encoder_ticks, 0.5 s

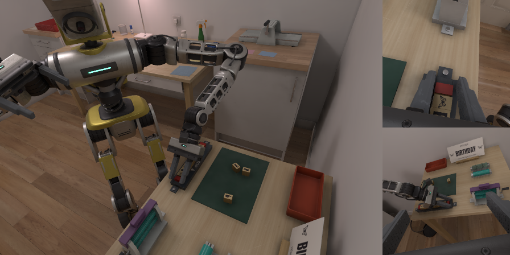R joints 63 60 -14 142 -82 76 36, 330 -123 362, 53 71 -46, 74 -66 -15, 110. L joints 79 62 -106 120 -122 26 20, 441 126 34, 44 -57 -69, -79 -61 1, 31. Torso joints 377. Base. Camera 885 39 605, -73 25 -64, 39 92 -8
2770,2732,1893,3660,1112,2910,2459,110,2952,2748,846,3410,655,2346,2281,31,377,0,0,2048

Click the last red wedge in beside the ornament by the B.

2773,2731,1892,3660,1112,2911,2461,110,3038,2784,823,3453,736,2377,2245,35,377,0,0,2048
